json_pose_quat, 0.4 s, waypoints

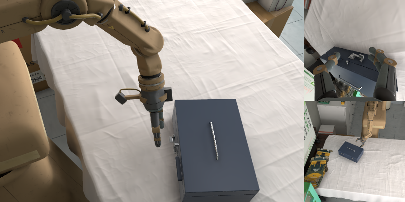R 431 -118 71, -6 -48 -88, 39 80 -46, 64, tips 0 -40 122, 10 39 123, -10 39 123. Camera 238 -458 725, 27 53 -80, 91 -41 4
{"arm": {"position": [0.431, -0.118, 0.071], "rotation": [0.021, 0.198, 0.948, -0.248], "gripper": 0.064, "thumb": [0.000, -0.040, 0.122], "index": [0.010, 0.039, 0.123], "middle": [-0.010, 0.039, 0.123]}}

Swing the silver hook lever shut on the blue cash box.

{"arm": {"position": [0.443, -0.135, 0.046]}}
